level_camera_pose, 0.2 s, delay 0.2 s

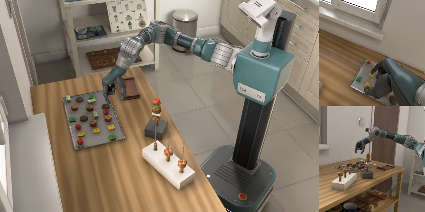R -165 894 1139, 14 93 -33, -93 1 -37, 26, tips 15 18 124, 15 76 126, 7 43 74, -10 41 66, -22 39 60. Base. Camera 1820, 1 63 78, 100 -2 0
R459723535514593467407501463026t500500500i500500500m500500500r500500500l500500500 B500500500

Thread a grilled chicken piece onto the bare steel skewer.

R451745545515594469410501457027m500500499r500500499
